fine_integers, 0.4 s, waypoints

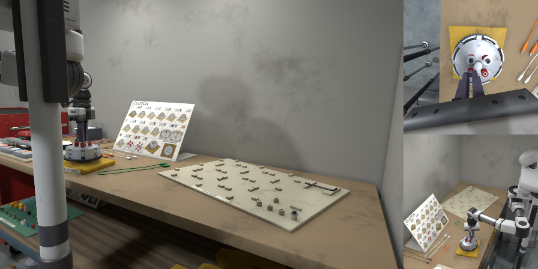R 521 244 122, 0 -1 -100, 95 33 -1, 8. Base. Camera -174 -592 299, 90 42 -14, 43 -90 4
52053,24356,12206,18203,25538,-206,831,0,0,0

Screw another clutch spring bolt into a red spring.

52062,24375,12205,26902,16124,-162,0,7,0,1
